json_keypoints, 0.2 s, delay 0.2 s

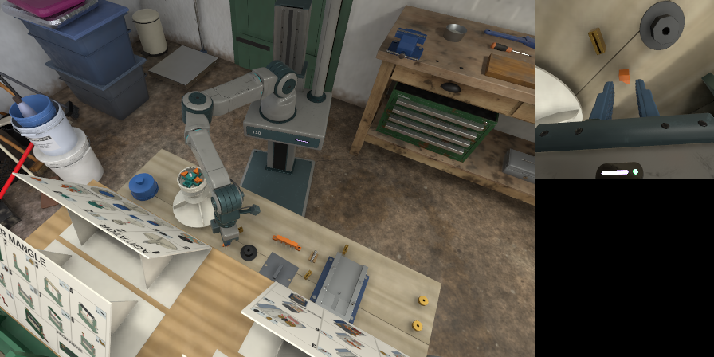R 679 -37 55, 7 -10 -99, 82 57 0, 28. Camera 1052 181 956, -57 -13 -81, -24 97 2
{"arm": {"points": [670.1, -25.4, 173.7, 658.8, -51.1, 54.6, 698.3, -23.6, 54.7]}}

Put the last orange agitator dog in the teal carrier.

{"arm": {"points": [671.8, -27.5, 143.7, 660.3, -53.5, 24.6, 700.0, -26.1, 24.6]}}
